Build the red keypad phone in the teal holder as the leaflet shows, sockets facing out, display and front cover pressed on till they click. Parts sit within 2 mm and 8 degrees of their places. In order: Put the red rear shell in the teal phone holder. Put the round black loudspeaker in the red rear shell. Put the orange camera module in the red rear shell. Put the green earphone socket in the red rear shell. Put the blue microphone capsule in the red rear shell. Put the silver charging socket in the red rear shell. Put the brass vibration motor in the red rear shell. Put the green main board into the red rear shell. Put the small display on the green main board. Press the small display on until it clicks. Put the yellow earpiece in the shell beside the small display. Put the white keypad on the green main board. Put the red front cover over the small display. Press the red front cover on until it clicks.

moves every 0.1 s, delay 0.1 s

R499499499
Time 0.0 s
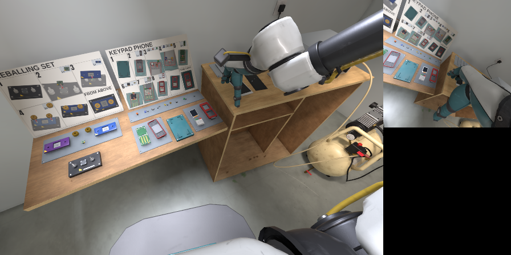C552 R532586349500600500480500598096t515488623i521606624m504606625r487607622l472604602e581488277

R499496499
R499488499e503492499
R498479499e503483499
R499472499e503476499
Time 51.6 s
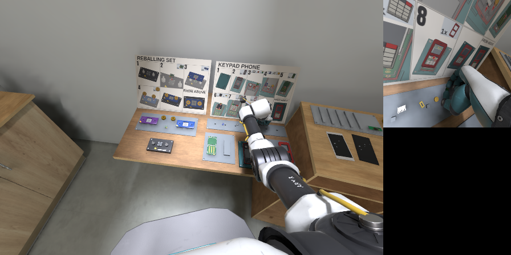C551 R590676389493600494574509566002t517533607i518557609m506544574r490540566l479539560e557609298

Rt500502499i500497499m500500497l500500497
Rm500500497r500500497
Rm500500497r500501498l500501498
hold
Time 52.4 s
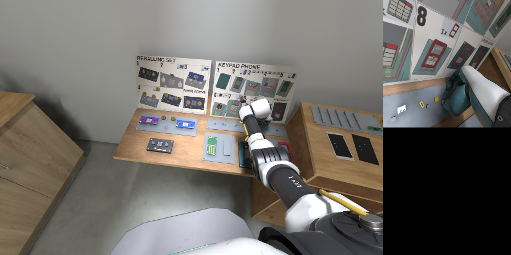C551 R589676389493600494574509566002t518534606i518558608m507544569r490541561l478540556e557609298

R497482491500496499500
R493481483501491499500
R489484474501487499500
R486487467502484499500
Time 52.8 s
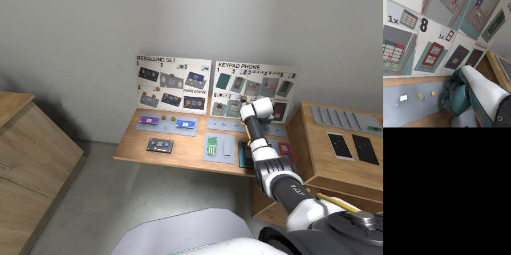C552 R588670385495600495569507572002t518534606i518558608m507544568r490541561l478540556e559614291

R483491460502480499500
R480496453502475498500
R478498450503473498500
R478498451503474499500
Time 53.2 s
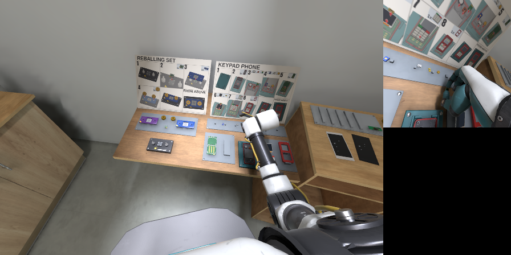C551 R581668369499600497544503590002t518534606i518558608m507544568r490541561l478540556e567625271

R483500461502479500500
R488504473501485500500
R494508487
R497512496500497501500
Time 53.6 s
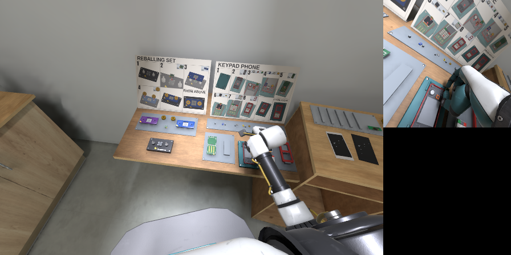C551 R575669355501600500520500598002t518534606i518558608m507544568r490541561l478540556e576627252

R499511500
R499507500
R499503500
hold
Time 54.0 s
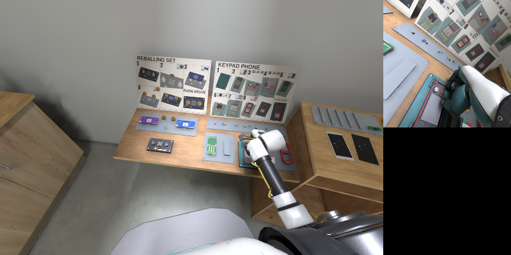C551 R575673354500600500518500598002t518534606i518558608m507544568r490541561l478540556e576627250

hold
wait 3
R500499501
hold
hold
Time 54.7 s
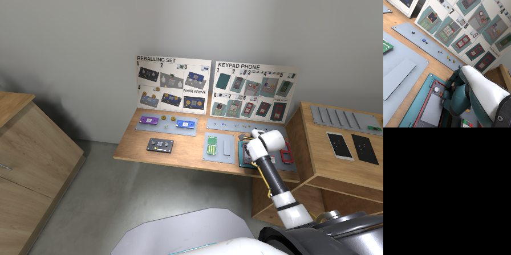C551 R575673355500600500518500598002t518534606i518558608m507544568r490541561l478540556e576627250

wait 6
R498498500500500499500
hold
R498499500
hold
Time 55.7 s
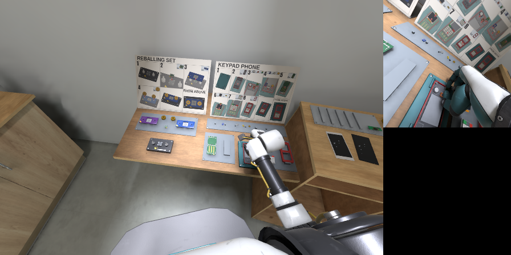C551 R575673355500600500518500598002t518534606i518558608m507544568r490541561l478540556e575628251

hold
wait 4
Rt499500500i500498499
Rt500499500i500499500
Rt500498500i500502500
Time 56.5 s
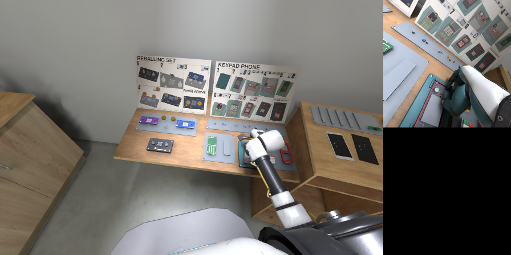C551 R575673355500600500518500598002t517534606i518558608m507544568r490541561l478540556e575628251

Rt500497500i499503500
Rt500499500i499504500
Rm500500502r500500502l500500501
Rt500501500i500502500
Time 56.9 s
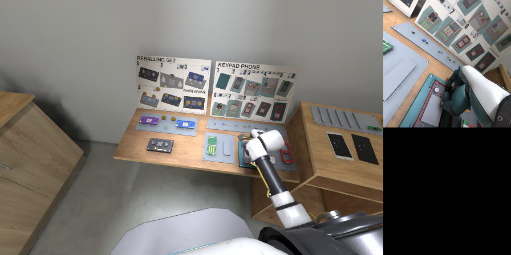C551 R575673355500600500518500598006t517531606i518560608m507544568r490541561l478540556e575628251

Rm500500502l500500501
Rm500500502r500500502l500500501
Rm500500503r500500502l500500501
R499498500r500500502l500500501
Rm500500502
R499496500r500499501
R498493501l501499501
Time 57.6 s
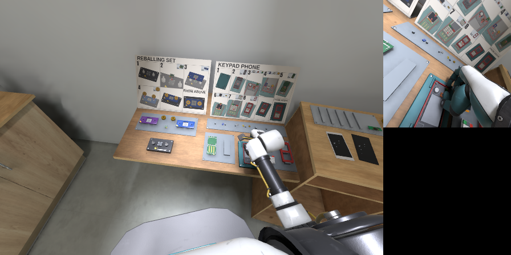C551 R575673355500600500518500598006t517532606i518562608m507543573r490541565l478540558e575628251

R495488505500501500500
R490485511500502500500t500498500i500502500
R480487524500504500500l500499501
R470493536500507500500t500499500
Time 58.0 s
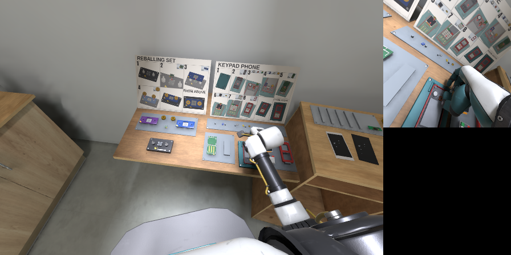C551 R573669357500600500520500598007t517531606i518562608m507543574r490540566l479540559e573628253

R461497546500508500500
R458498550500509500500l501500500
R458498550500509500500
R460499548500509500500
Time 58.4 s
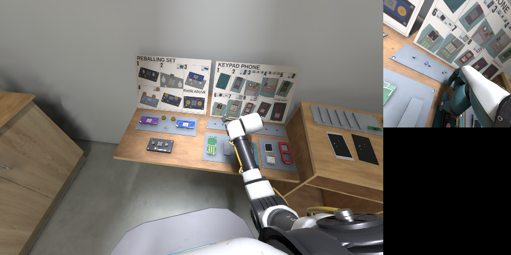C551 R559668374500600500530500595008t517530606i518564608m507543574r490540566l478539560e553628271

R467503538501507499500
R476508527501505499500
R487513514501503500500
R495515506
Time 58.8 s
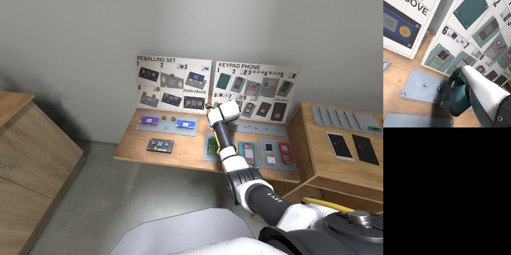C552 R546670390500600499539500592008t517530606i518564608m507543574r490540566l479539559e538620287

R499512500
R499506499
hold
hold
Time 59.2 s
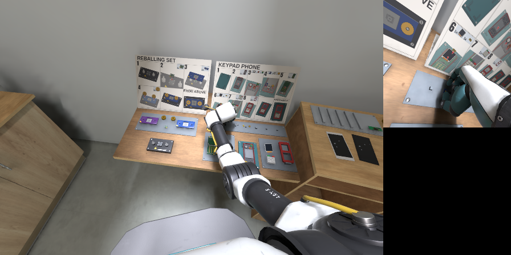C551 R545675392500600500540500591008t517530606i518564608m507543574r490540566l479539559e536618289

hold
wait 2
R500498498
hold
R500498498
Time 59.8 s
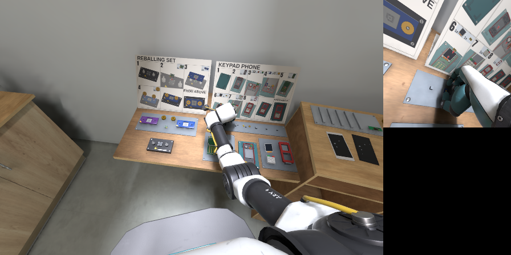C551 R545675392500600500540500591008t517530606i518564608m507543574r490540566l479539559e537618289

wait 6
R499499499
R499501499
R499502499
R500502499500499499500
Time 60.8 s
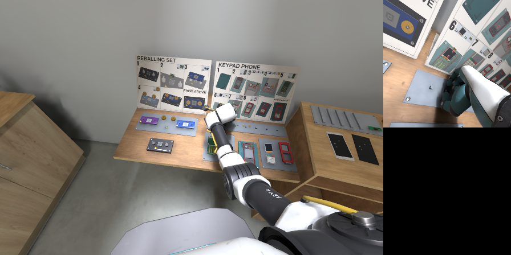C551 R545676392500600500540500591008t517530606i518564608m507543574r490540566l479539559e537618289

hold
hold
R499498499
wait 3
Rt500505500i500495500
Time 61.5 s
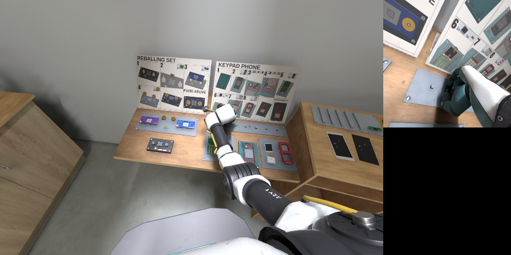C551 R545677392500600500540500592008t517530606i518564608m507543574r490540566l479539559e537618289

hold
Ri500494500
Ri501494500
Rt500498500i500497500
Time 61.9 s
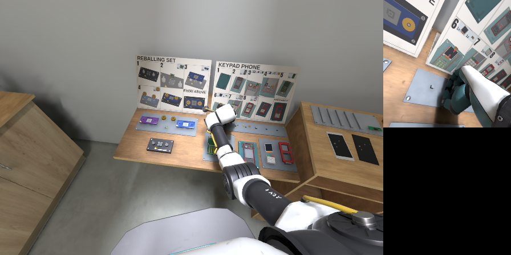C551 R545677392500600500540500592002t517535607i518559609m507543574r490540566l479539559e537618289

Rt500499499i500498498m500500499l500500499
Rm500500497r500501498l500501498
Rt501503499i501497499r500500497
Rm500500497r500500497l500500498
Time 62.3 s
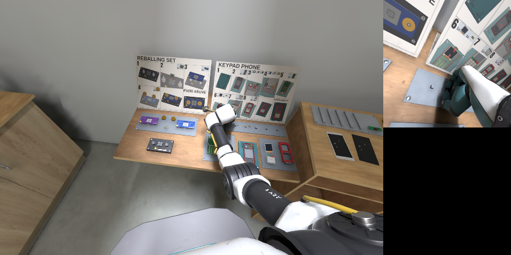C551 R545677392500600500540500592002t517533606i518557608m507543572r490540565l479539558e537618289

Rm500500497r500500497l500500498
Rr500501498
Rl501501499
R499498499r500501499
R499496499
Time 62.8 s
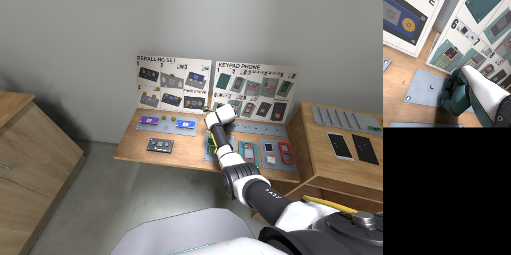C551 R545677392500600500540500592002t518533607i519557609m507543568r490541561l478540556e537618289

R500491497
R501484495
R504480486500499500500
R508480473500497500500
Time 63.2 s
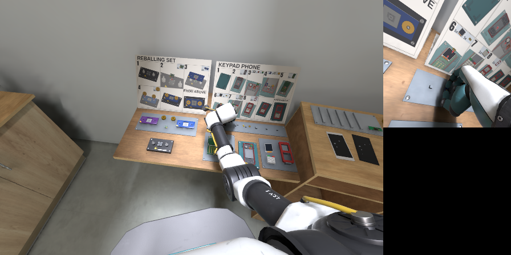C551 R545674391500600500540500592002t518533607i519557609m507543568r490541561l479540555e537619288

R513484459500495500500
R517490449500494500500
R519496443499494500500
R520498441499494500500
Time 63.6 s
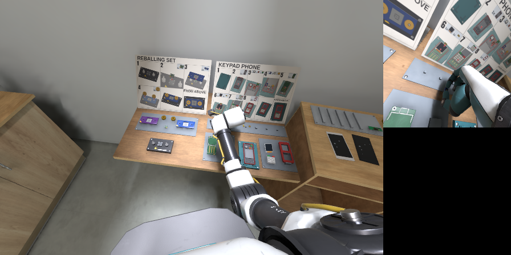C551 R550668377500600501534499594002t518533607i519557609m507543568r490541561l479540555e543628273

R519499441499493501500
R519499441500493501500
R518499444500494500500
R517499448499495500500
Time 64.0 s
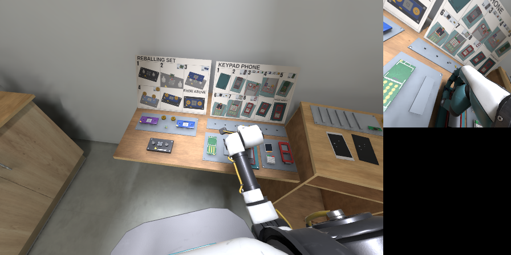C551 R558667353500600501526499597002t518533607i519557609m507543568r490541561l479540555e557633250

R513501458499495500500
R508503473
R504507486
R501511496
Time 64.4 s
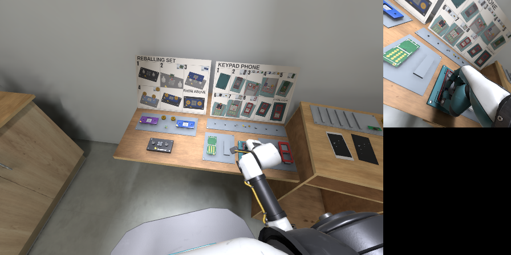C551 R564668336500600501519499598002t518533607i519557609m507543568r490541561l479540555e570630234

R499512500
R499509501
R499503501500499500500
hold
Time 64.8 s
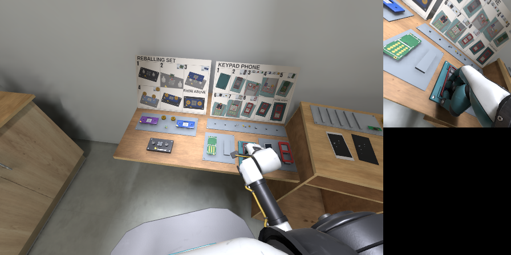C551 R564673335500600500519500598002t518533607i519557609m507543568r490541561l479540555e570630231

hold
hold
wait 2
R498500501
hold
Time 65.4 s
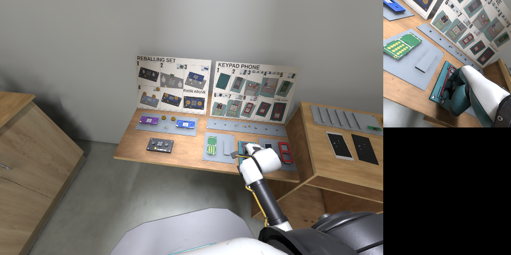C551 R564673335500600500519500598002t518533607i519557609m507543568r490541561l479540555e571630232

hold
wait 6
R500499501
hold
hold
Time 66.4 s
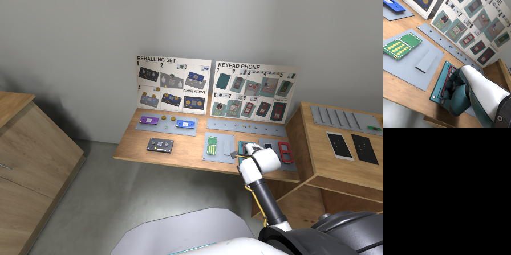C551 R564673335500600500519500598002t518533607i519557609m507543568r490541561l479540555e570630232

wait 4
Rt500501499i500499499
Rt500501500i500499500
Rt500498500i500502500
Rt500496500i500504500
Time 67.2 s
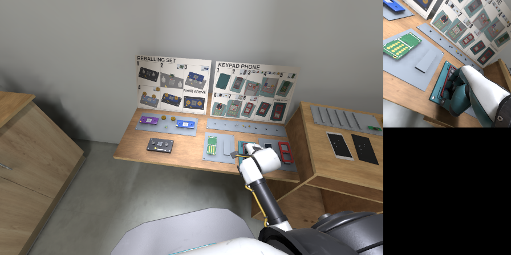C551 R564673335500600500519500598002t518533607i519557609m507543568r490541561l479540555e571630232

hold
Rt500499500
Rt500501500
hold
hold
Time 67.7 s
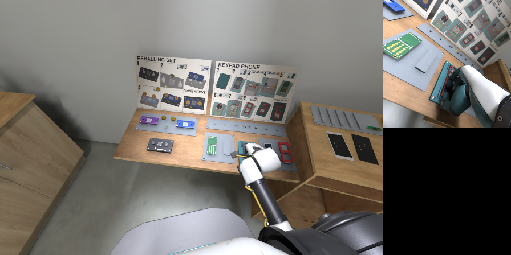C551 R564673335500600500519500598006t518531607i519561609m507543568r490541561l479540555e571630232

R499497500
R499494501
R499489506500499500500i500502500m500500502r500500502l500499501
R499485513t499501500i499501500m500500504l500499502
R499487528500498500500i499501499m500500504l500499503
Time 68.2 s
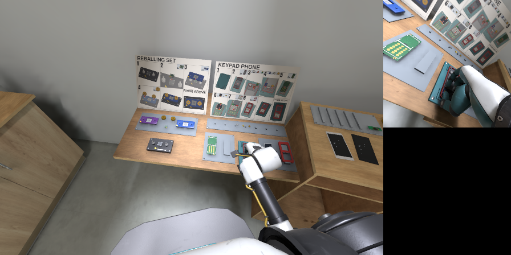C551 R564671336500600500518500598006t518531607i519561609m507543569r490541561l479540556e571630233

R499492542500496500500t500501500m500500503r500500502l500500502
R500496555500495500500r500500502l500500502
R500497561500495499500m499500501r500500502
R499498563500495499500
